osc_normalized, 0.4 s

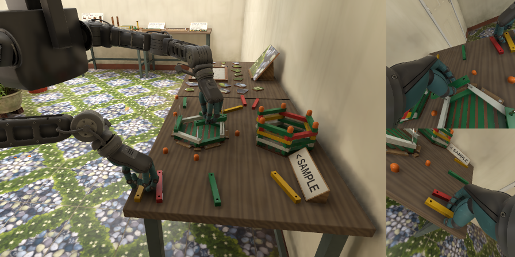R 587 -276 817, 0 -1 -100, 96 29 0, 28, tips 15 25 124, 23 68 126, 6 68 125, -10 40 66. L 689 11 910, -2 -4 -100, -75 66 -1, 11, tips 15 -33 125, 25 -58 126, 7 -60 125, -10 -43 56. Base. Camera 916 -703 1280, -32 82 -48, 93 36 -1

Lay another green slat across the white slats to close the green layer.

[0.000, 0.002, 0.002, 0.000, 0.000, 0.000, 0.42, 0.000, 0.000, 0.000, 0.000, 0.000, 0.000, 0.000, 0.000, 0.000, 0.000, 0.000, 0.000, 0.005, -0.002, -0.276, 0.000, 0.000, 0.000, 1.00, 0.009, 0.001, 0.000, 0.000, 0.000, 0.000, 0.000, 0.000, 0.000, 0.000, 0.000, 0.000, 0.000, 0.000, 0.000]
